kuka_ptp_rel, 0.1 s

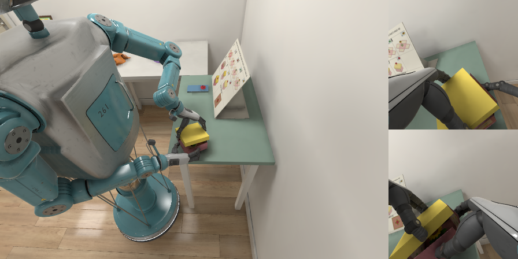R joints -14 4 -32 101 5 -15 66, 351 48 56, 22 88 -42, 96 -27 -5, 85, tips 15 -3 124, 21 97 125, 4 97 125. L joints 56 36 -93 124 20 -93 124, 367 108 90, -2 -25 -97, -86 -49 15, 96, tips 15 21 118, 21 -111 121, 4 -110 124. Torso joints 386. Base. Camera 456 -419 715, -10 66 -75, 100 8 -6

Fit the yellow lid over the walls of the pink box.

R: PTP_REL {A1 -0.06, A2 -0.21, A3 -0.08, A4 -0.08, A5 -0.38, A6 0.03, A7 0.16}
L: PTP_REL {A1 0.01, A2 -1.32, A3 -0.70, A4 -0.48, A5 -1.08, A6 -1.66, A7 0.26}
